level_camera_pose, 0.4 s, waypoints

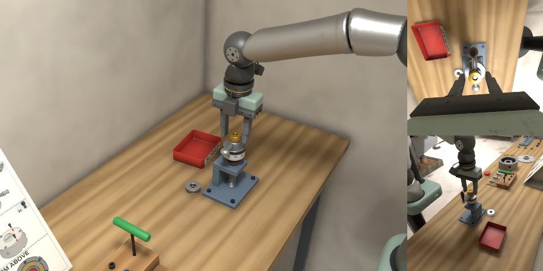R 88 572 855, 0 100 0, 86 0 -51, 47. Camera 747, 1 56 83, 100 -2 0
R522643464500600500586500449047

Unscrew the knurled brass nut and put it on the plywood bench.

R522643464500600500589500454000
